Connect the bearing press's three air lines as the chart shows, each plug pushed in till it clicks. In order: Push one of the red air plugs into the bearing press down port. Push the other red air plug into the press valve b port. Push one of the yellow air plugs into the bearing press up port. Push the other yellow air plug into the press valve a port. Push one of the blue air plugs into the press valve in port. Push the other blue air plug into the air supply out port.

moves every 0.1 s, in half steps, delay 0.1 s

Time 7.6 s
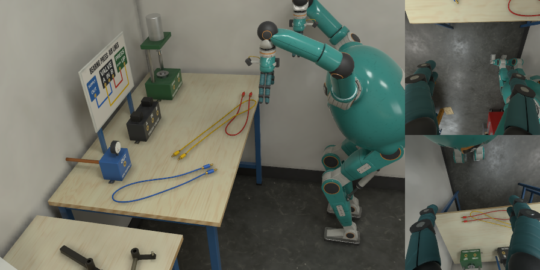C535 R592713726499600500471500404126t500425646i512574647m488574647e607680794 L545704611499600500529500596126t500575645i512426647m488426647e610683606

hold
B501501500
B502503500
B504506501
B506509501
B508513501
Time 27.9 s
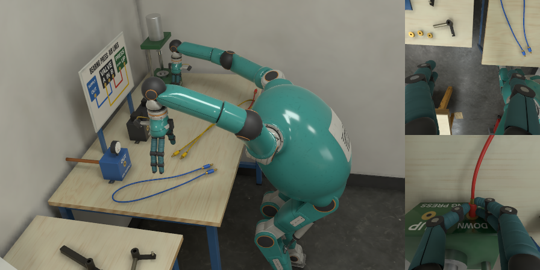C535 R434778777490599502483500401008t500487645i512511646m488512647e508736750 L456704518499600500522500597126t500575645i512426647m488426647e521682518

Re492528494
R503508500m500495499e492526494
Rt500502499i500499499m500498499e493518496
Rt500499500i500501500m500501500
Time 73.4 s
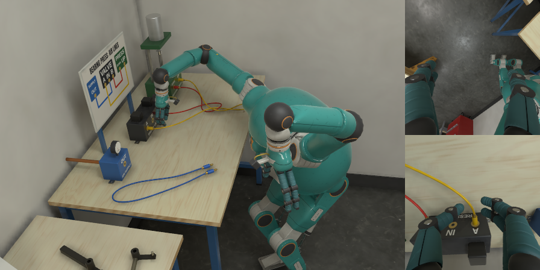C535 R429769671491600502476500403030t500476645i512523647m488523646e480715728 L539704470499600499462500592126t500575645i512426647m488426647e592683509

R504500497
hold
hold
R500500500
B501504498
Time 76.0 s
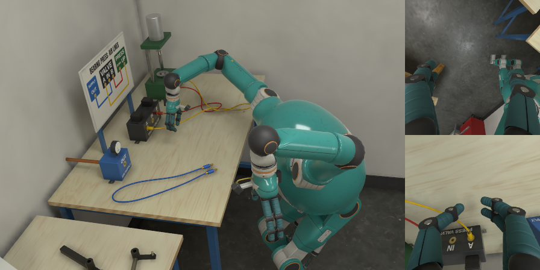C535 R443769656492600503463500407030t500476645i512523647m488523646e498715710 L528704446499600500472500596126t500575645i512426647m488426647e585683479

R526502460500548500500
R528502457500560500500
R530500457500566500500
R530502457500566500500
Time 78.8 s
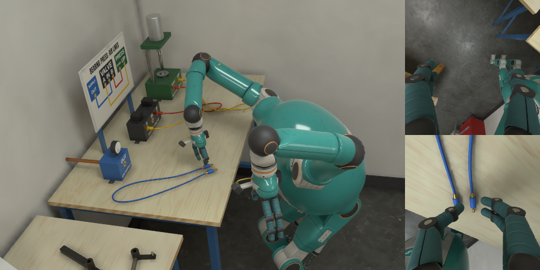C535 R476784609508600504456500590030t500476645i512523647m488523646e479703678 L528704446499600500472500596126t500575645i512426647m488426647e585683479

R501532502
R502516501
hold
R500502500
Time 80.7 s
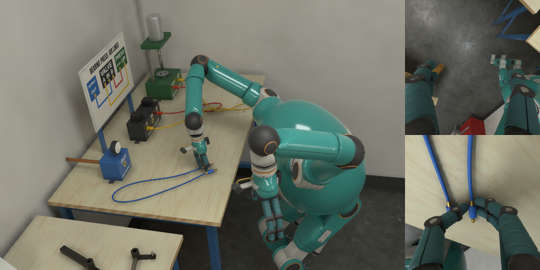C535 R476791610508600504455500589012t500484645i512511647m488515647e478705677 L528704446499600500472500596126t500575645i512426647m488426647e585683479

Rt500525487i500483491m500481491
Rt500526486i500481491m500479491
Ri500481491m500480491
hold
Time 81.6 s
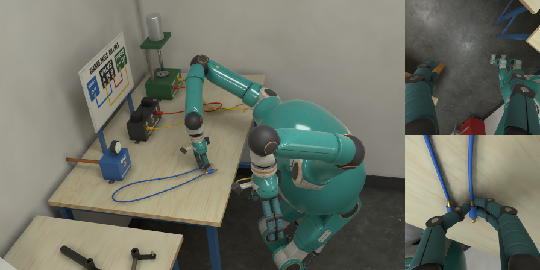C535 R476790610508600504455500589007t500488644i512510646m488513646e478705677 L528704446499600500472500596126t500575645i512426647m488426647e585683479

R500412500
R500422500
R500446500
R500472500
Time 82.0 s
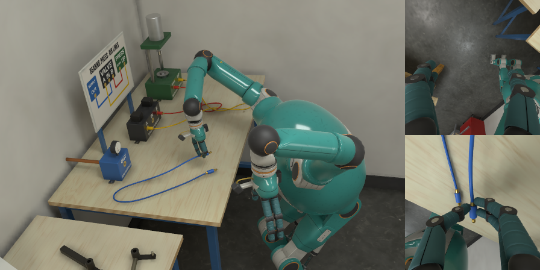C535 R476774610508600503455500589007t500488644i512510646m488513646e482701681 L528704446499600500472500596126t500575645i512426647m488426647e585683479

hold
hold
hold
B502498496
B509494483
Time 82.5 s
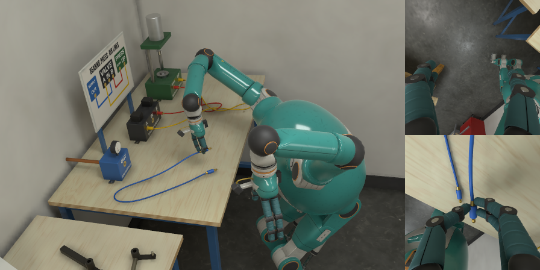C535 R476770610508600504455500589007t500488644i512510646m488513646e483700681 L528704446499600500472500596126t500575645i512426647m488426647e585683479

B518489465
B525483450
B529480441
B531479438
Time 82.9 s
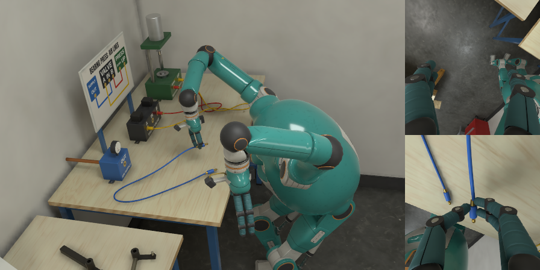C535 R470770622508600503464500593007t500488644i512510646m488513646e484700692 L507704454499600500482500598126t500575645i512426647m488426647e566683481

B529480442
B524483452
B516489466
B507495484
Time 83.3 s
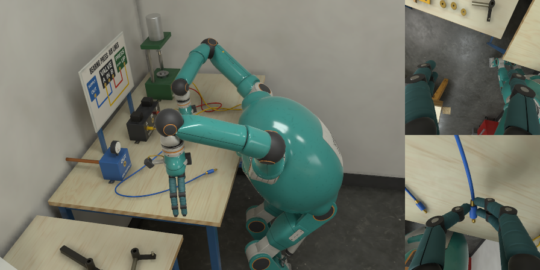C535 R461770645509600501480500598007t500488644i512510646m488513646e488700712 L468704474500600500499500600126t500575645i512426647m488426647e532683490

hold
hold
hold
hold
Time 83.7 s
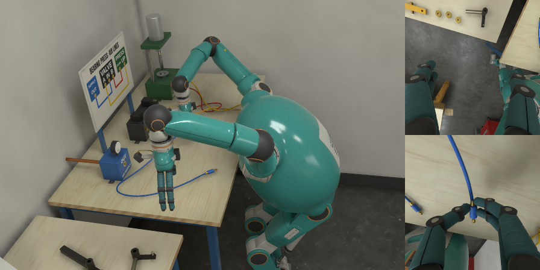C535 R462770649508600501483500599007t500488644i512510646m488513646e489700715 L464704477499600500502500600126t500575645i512426647m488426647e527683491

hold
hold
hold
hold
R493500511500492500500
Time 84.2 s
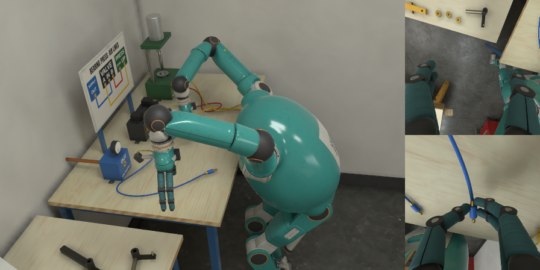C535 R461770649509600501483500599007t500488644i512510646m488513646e489700715 L464704477499600500502500600126t500575645i512426647m488426647e527683491

R486502523500480500500
R484502527500462500500
R484502527500446500500
R482502528500438500500
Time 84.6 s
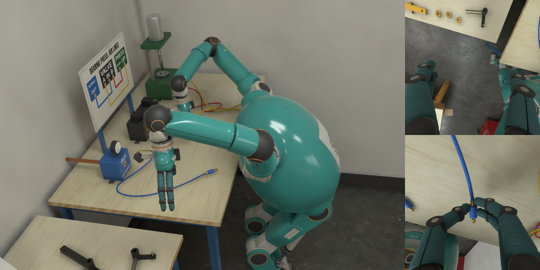C535 R459770653508600503467500595007t500488644i512510646m488513646e490701717 L463704477499600500502500600126t500575645i512426647m488426647e527683491

R480502529500432500500
R482502528501430502500e501516513
R483500530501430502500
R483502530500430500500
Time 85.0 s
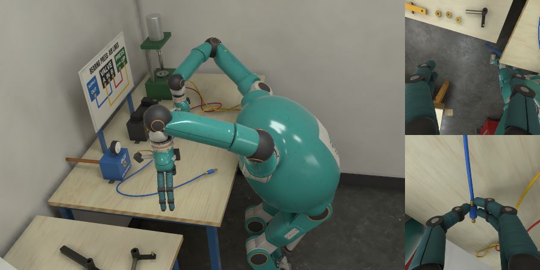C535 R455771659506600506426500567007t500488644i512510646m488513646e491704719 L463704477499600500502500600126t500575645i512426647m488426647e527683491

R483502530500428500500
R483502530500428500500
R480502529500430500500
R480502529500430500500
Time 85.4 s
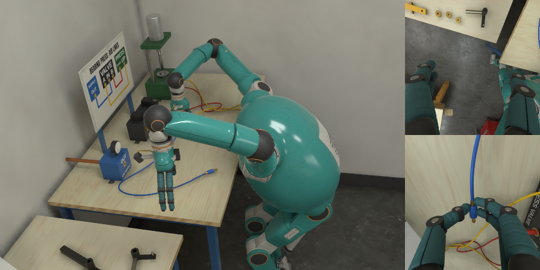C535 R451771666502600509402500519007t500488644i512510646m488513646e493706722 L463704477499600500502500600126t500575645i512426647m488426647e527683491

R480502529501428502500e512516519
R482502528501428502500
R482502528500430500500
R479504527500430500500
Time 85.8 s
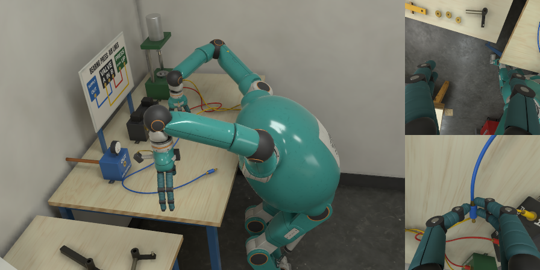C535 R447772672497600509406500466007t500488644i512510646m488513646e495708726 L463704477499600500502500600126t500575645i512426647m488426647e527683491

R479504527500430500500
R479504527500430500500
R477506527500428500500
R473508529500428500500
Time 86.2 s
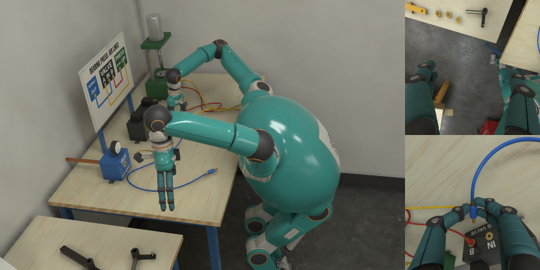C535 R442772678493600506436500423007t500488644i512510646m488513646e498710728 L463704477499600500502500600126t500575645i512426647m488426647e527683491

R468512532500434500500e504516510
R450520536500458500500
R436528538501482502500
R443526526501494502500
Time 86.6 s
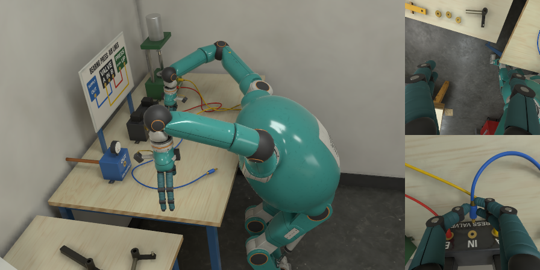C535 R434775685492600502476500403007t500488644i512510646m488513646e498713730 L464704477499600500502500600126t500575645i512426647m488426647e527683491

R464518513
R482508505
hold
hold
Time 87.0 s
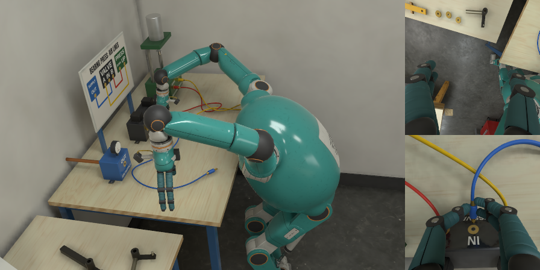C535 R425779689491600502479500402007t500488644i512510646m488513646e494713727 L463704477499600500502500600126t500575645i512426647m488426647e527683491

hold
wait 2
R502500499
hold
hold
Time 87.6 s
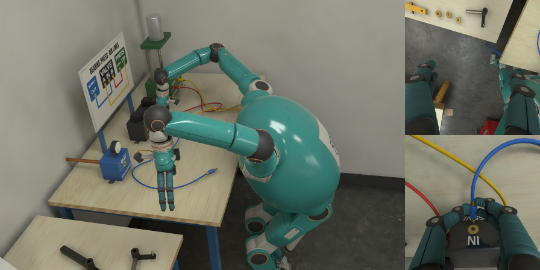C535 R425779688491600502478500402007t500488644i512510646m488513646e494713727 L463704477499600500502500600126t500575645i512426647m488426647e527683491

hold
R490500504500496500500
R482502509500492500500
R479502508
R478502507
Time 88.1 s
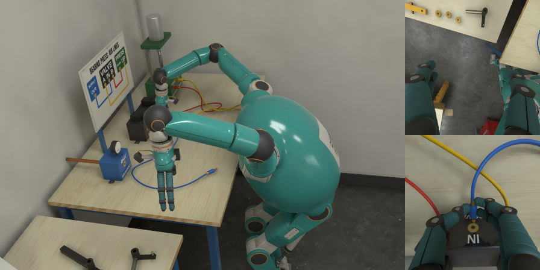C535 R423780689491600502481500402007t500488644i512510646m488513646e493713726 L463704477499600500502500600126t500575645i512426647m488426647e527683491

R481500503
R483500503
R483500503
R482500505
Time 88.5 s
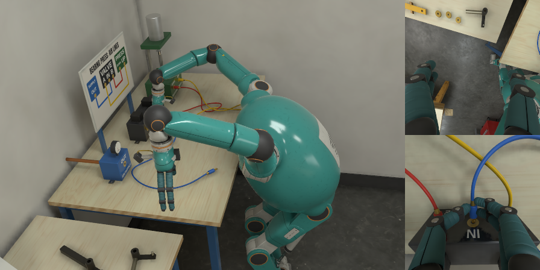C535 R419780691491600502482500402007t500488644i512511646m488513646e490714724 L463704477499600500502500600126t500575645i512426647m488426647e527683491

R481500503
R479500504
R477500505
R475502506
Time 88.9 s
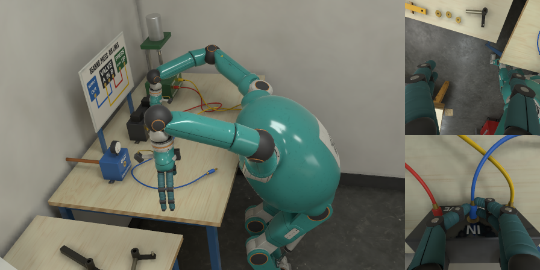C535 R416780691492600502482500402007t500488644i512511646m488513646e488714722 L464704477499600500502500600126t500575645i512426647m488426647e527683491

hold
hold
R489502502
R497502499
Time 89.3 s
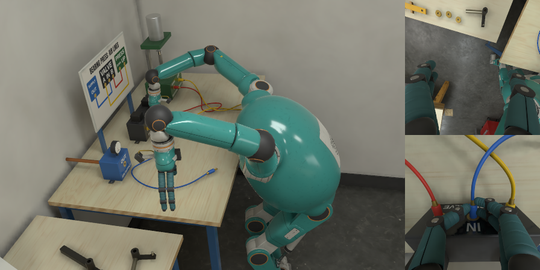C535 R415780691492600502482500402007t500488644i512511646m488513646e487714722 L464704477499600500502500600126t500575645i512426647m488426647e527683491

R502502499
R506502498
R508502497
hold
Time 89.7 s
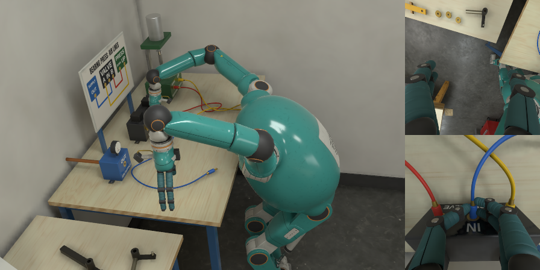C535 R415779691491600502482500402007t500488644i512511646m488513646e488714723 L463704477499600500502500600126t500575645i512426647m488426647e527683491

hold
R502502499t500523487i500481491
R500502500t500516492i500488494m500487494
R500502500t500500499i500502499m500500499
R502500499t500489501i500511500m500509500
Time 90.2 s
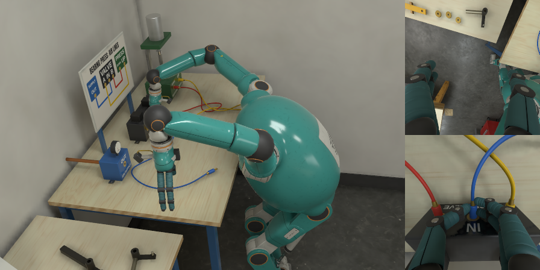C535 R415779691491600502482500402007t500488644i512511646m488513646e488714723 L463704477499600500502500600126t500575645i512426647m488426647e527683491

R506488498t500487502i500512501m500510501
R515476498t500487501i500511501m500509501
R535466492t500495501i500505501m500504501
R555462486499500498500m500501500
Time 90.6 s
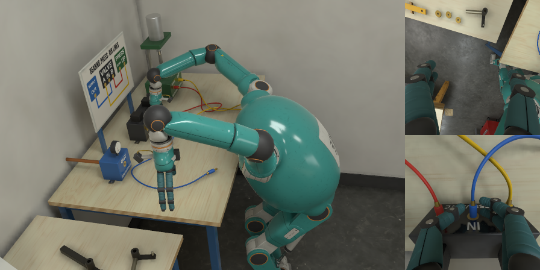C535 R417777691491600502482500402029t500476646i512522646m488522647e490713723 L463704477499600500502500600126t500575645i512426647m488426647e527683491

R570466484t500502500e545500533
R576474483
R563484487
R541490491
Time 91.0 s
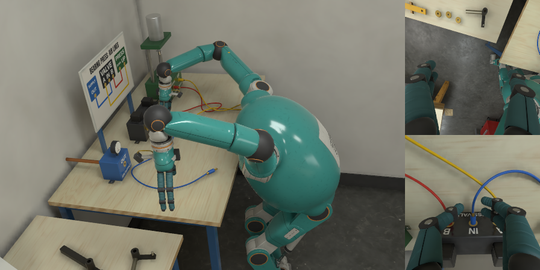C535 R432770688491600502482500402031t500476646i512524647m488523647e499712730 L463704477499600500502500600126t500575645i512426647m488426647e527683491

R518496495
hold
R500500500499500498500
hold
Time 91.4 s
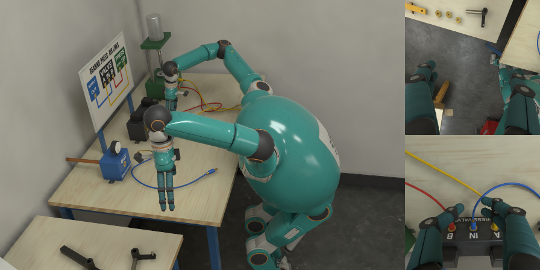C535 R437769687491600502482500402030t500476646i512524647m488523647e502712731 L463704477499600500502500600126t500575645i512426647m488426647e527683491

B500500501
B498502508
B495506520
B491510534
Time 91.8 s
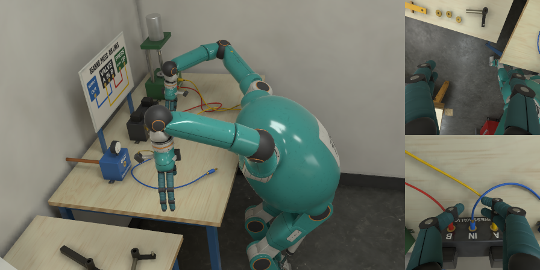C535 R436769686492600501483500402030t500476646i512524647m488523647e501712731 L465704476499600500501500600126t500575645i512426647m488426647e529683491

B488513547
B485515557
B483517565
B482518570
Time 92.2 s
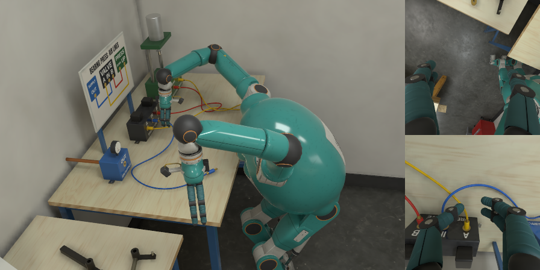C535 R432769664492600500496500400030t500476646i512524647m488523647e490712717 L488704460499600500487500599126t500575645i512426647m488426647e549683484

B482519572
B482519571
B482518567
B484516561
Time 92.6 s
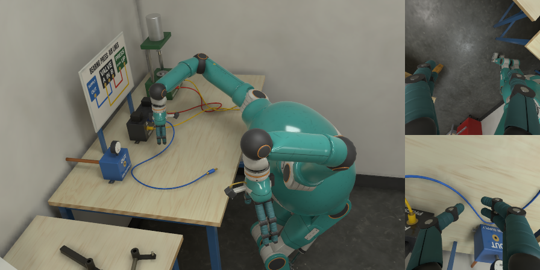C535 R430769628492600498518500402030t500476646i512524647m488523647e475712693 L529704442499600500466500594126t500575645i512426647m488426647e584683478

B487513551
B491510539
B494507526
R498502500 B497503512
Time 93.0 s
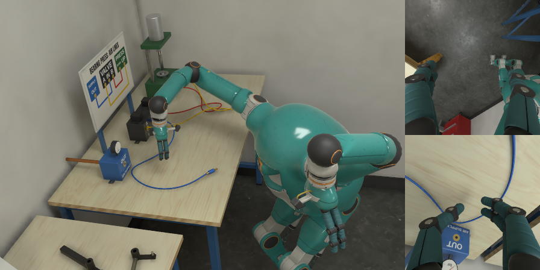C535 R434768602492600497533500406030t500476646i512524647m488523647e468712673 L562704434499600500452500587126t500575645i512426647m488426647e610683478

hold
hold
hold
hold
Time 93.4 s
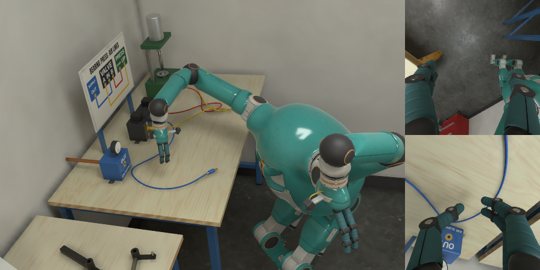C535 R435769599492600497535500406030t500476646i512524647m488523647e467712671 L566704434499600499450500586126t500575645i512426647m488426647e613683479

hold
hold
hold
R514500500500508500500
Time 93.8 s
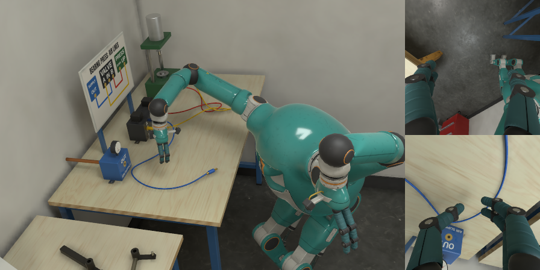C535 R435769599492600497535500406030t500476646i512524647m488523647e467712671 L566704434499600499450500586126t500575645i512426647m488426647e613683479

R526500502500520500500
R532500501500538500500
R532500501500554500500
R534502499500562500500
